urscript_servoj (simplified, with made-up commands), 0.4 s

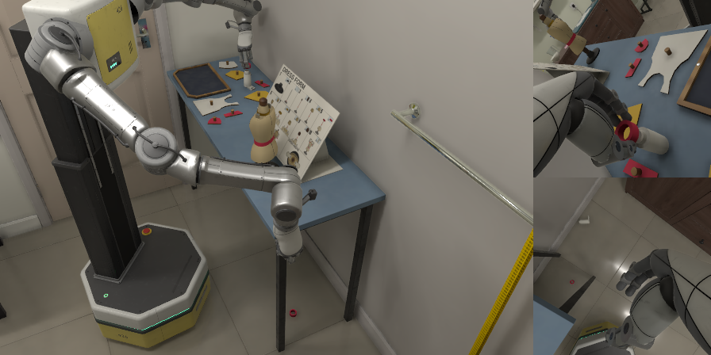R joints 54 29 -40 41 66 -82 62, 721 -285 930, -42 61 -67, 46 -49 -74, 59, tips 13 14 134, 26 88 136, 7 89 135, -11 43 71. L joints 6 76 -31 38 137 -84 -140, 288 767 921, 16 0 -99, -20 98 -3, 27, tips 15 -27 134, 26 -69 136, 7 -72 134, -11 -47 60. Torso joints 913. Base. Camera 920 -1170 1916, -21 74 -64, 97 26 -1
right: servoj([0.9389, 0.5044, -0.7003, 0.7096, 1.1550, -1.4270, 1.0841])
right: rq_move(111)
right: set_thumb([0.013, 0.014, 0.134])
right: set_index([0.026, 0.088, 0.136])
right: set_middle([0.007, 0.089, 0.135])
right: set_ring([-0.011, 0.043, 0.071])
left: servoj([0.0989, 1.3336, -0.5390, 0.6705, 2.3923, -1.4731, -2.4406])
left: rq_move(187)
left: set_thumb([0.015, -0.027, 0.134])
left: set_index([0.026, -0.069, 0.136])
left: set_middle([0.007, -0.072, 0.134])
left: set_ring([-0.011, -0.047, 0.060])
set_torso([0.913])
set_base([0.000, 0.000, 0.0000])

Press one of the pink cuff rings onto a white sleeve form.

right: servoj([0.9379, 0.5050, -0.6997, 0.7118, 1.1552, -1.4272, 1.0845])
right: set_thumb([0.012, 0.014, 0.134])
right: set_middle([0.007, 0.089, 0.136])
left: servoj([0.1097, 1.3212, -0.5417, 0.6511, 2.3759, -1.4771, -2.4448])
left: rq_move(223)
left: set_thumb([0.014, -0.039, 0.131])
left: set_index([0.025, -0.058, 0.133])
left: set_middle([0.007, -0.070, 0.133])
set_base([0.000, 0.000, -0.0002])
